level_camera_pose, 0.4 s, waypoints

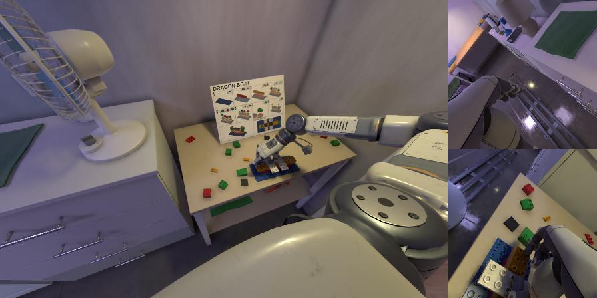R 182 551 400, 0 100 1, -96 1 -26, 23, tips 17 21 105, 16 74 108, 6 44 74, -10 40 65, -22 40 59. L -344 77 41, -1 100 -6, 100 2 4, 96, tips 15 12 123, 21 -106 124, 4 -106 125, -13 -107 122, -28 -104 102. Base. Head -29 48. Camera 599, 0 74 67, 100 0 0
R545638350500600501404501474023t500500500i500500500m500500500r500500500l500500500 L414519260499600494600502504096t500500500i500500500m500500500r500500500l500500500 B500500500 E500500

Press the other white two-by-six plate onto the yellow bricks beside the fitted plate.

R546640350500600500404500473025t499498502r500500501l500499501 L414519261499600494600502504096
